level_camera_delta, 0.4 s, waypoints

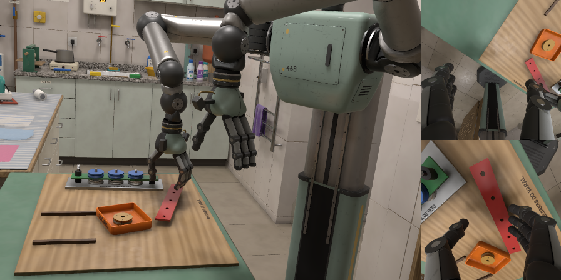R -86 447 1263, 0 100 1, 92 1 -38, 74, tips 0 -51 145, 23 40 146, 0 41 147, -23 40 147. L 44 265 955, 0 100 0, -71 0 71, 126, tips 0 76 145, 23 -74 147, 0 -74 147, -23 -74 147. Base. Camera 527, 2 24 97, 100 -9 0

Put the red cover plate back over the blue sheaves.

R515526484500463501488t500505500i500497500m500496500r500496500 L500500500500500500500 B500500500
